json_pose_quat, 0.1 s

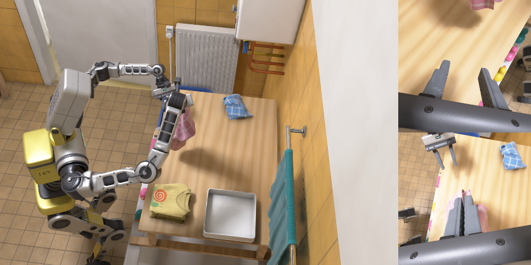R 536 -33 1224, 24 57 -79, 97 -13 21, 3. L 554 181 960, 10 -67 -73, -99 4 -16, 44. Base. Camera 180 -1132 2484, 24 58 -78, 94 -33 4
{"right": {"position": [0.536, -0.033, 1.224], "rotation": [0.130, -0.688, -0.648, -0.300], "gripper": 0.003}, "left": {"position": [0.554, 0.181, 0.960], "rotation": [0.203, 0.624, -0.692, 0.303], "gripper": 0.044}, "base": [0.000, 0.000, 0.000]}

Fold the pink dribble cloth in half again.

{"right": {"rotation": [0.138, -0.671, -0.666, -0.296], "gripper": 0.002}, "left": {"position": [0.549, 0.172, 0.963], "rotation": [0.233, 0.629, -0.660, 0.339]}}
